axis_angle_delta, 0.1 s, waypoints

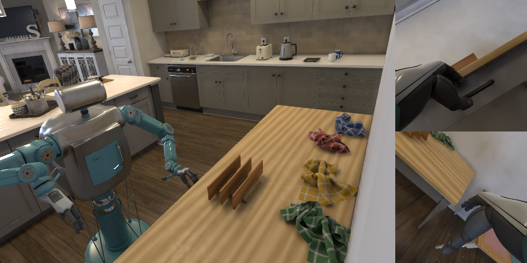R 441 -350 984, 0 0 -100, 100 0 0, 96, tips 15 -12 123, 21 106 124, 4 106 125. L 553 215 796, 80 -28 -52, -54 0 -84, 42, tips 15 -19 124, 21 -75 125, 4 -75 126. Base. Camera 1265 -598 1616, -56 71 -43, 81 58 -11

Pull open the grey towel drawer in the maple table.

left position: 2.1 -0.8 -1.2; gripper: 4.2; thumb: 0.0 0.0 0.0; index: 0.0 0.0 0.1; middle: 0.0 0.0 0.0
base: 0.0 0.1 0.0
